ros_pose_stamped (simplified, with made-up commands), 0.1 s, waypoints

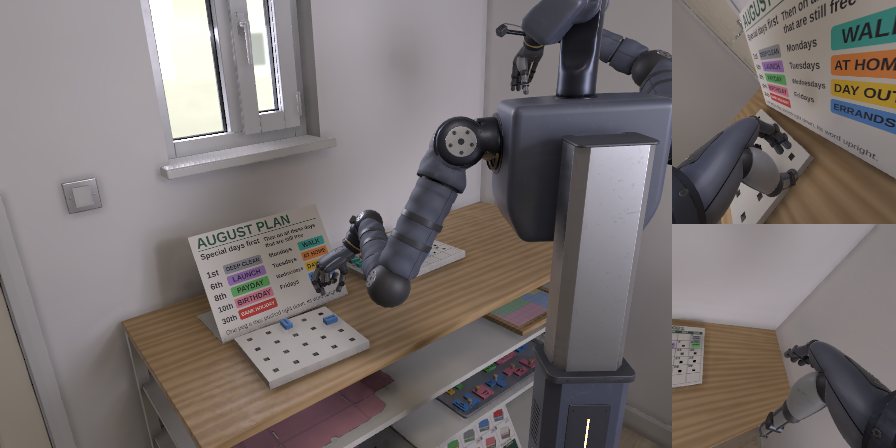R 614 -55 576, 0 0 -100, 100 0 0, 96, tips 15 -12 123, 21 106 124, 4 106 125, -13 107 122, -28 104 102. L 280 534 90, -1 7 -100, 25 -97 -7, 30, tips 15 -24 124, 24 -70 125, 6 -70 126, -10 -40 66, -21 -39 59. Base. Camera -994 406 745, 94 7 -34, 6 -100 -6
right_pose: {position: {x: 0.6136, y: -0.0549, z: 0.5764}, orientation: {x: -0.707, y: -0.707, z: 0.000, w: 0.000}}
right_gripper: {position: 0.0960}
right_thumb: {thumb_x: 0.0150, thumb_y: -0.0120, thumb_z: 0.1231}
right_index: {index_x: 0.0211, index_y: 0.1056, index_z: 0.1242}
right_middle: {middle_x: 0.0040, middle_y: 0.1062, middle_z: 0.1253}
right_ring: {ring_x: -0.0125, ring_y: 0.1067, ring_z: 0.1216}
right_little: {little_x: -0.0281, little_y: 0.1044, little_z: 0.1022}
left_pose: {position: {x: 0.2800, y: 0.5338, z: 0.0901}, orientation: {x: -0.992, y: -0.124, z: 0.002, w: 0.033}}
left_gripper: {position: 0.0304}
left_thumb: {thumb_x: 0.0151, thumb_y: -0.0243, thumb_z: 0.1239}
left_index: {index_x: 0.0240, index_y: -0.0696, index_z: 0.1253}
left_middle: {middle_x: 0.0062, middle_y: -0.0698, middle_z: 0.1256}
left_ring: {ring_x: -0.0098, ring_y: -0.0402, ring_z: 0.0659}
left_little: {little_x: -0.0212, little_y: -0.0387, little_z: 0.0593}
base: {forward: 0.0000, left: 0.0000, turn_left: 0.000}

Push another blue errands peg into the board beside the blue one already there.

right_pose: {position: {x: 0.6138, y: -0.0546, z: 0.5762}, orientation: {x: -0.707, y: -0.707, z: 0.000, w: 0.000}}
left_pose: {position: {x: 0.2597, y: 0.5558, z: 0.0898}, orientation: {x: -0.986, y: -0.160, z: 0.005, w: 0.035}}
left_gripper: {position: 0.0294}
left_thumb: {thumb_x: 0.0143, thumb_y: -0.0242, thumb_z: 0.1239}
left_index: {index_x: 0.0240, index_y: -0.0697, index_z: 0.1253}
left_middle: {middle_x: 0.0061, middle_y: -0.0698, middle_z: 0.1256}
left_ring: {ring_x: -0.0099, ring_y: -0.0401, ring_z: 0.0658}
left_little: {little_x: -0.0209, little_y: -0.0388, little_z: 0.0594}
base: {forward: -0.0001, left: 0.0000, turn_left: -0.001}
